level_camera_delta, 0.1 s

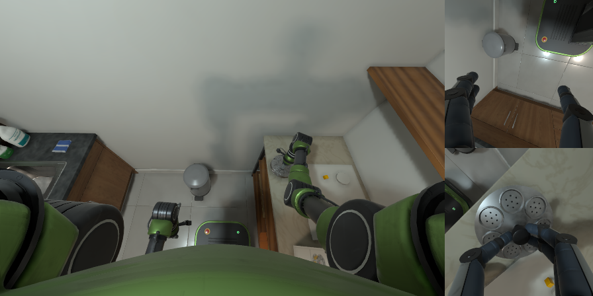R 395 923 415, 13 98 15, 59 -20 79, 19, tips 0 -18 144, 12 19 146, -12 19 146. L -228 869 80, -8 96 28, 4 28 -96, 126, tips 0 75 145, 12 -74 147, -12 -74 147. Base. Camera 1821, 0 87 50, 100 0 0

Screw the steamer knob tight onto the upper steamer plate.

R499502502501574501485t500522489i500481493m500482493 L500500500i500500500m500500500 B500500500
